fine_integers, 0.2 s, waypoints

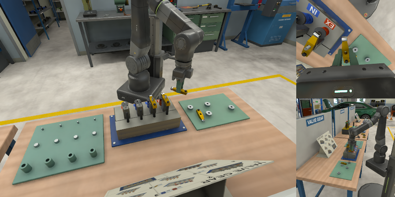R 228 318 145, -1 1 -100, -100 9 1, 19. Base. Camera 819 437 561, -70 -34 -63, -43 90 -1
22829,31821,14455,21135,-23201,-152,1860,0,0,0

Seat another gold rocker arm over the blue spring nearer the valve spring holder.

27440,28344,17730,18603,-25296,46,1561,5,-6,-1
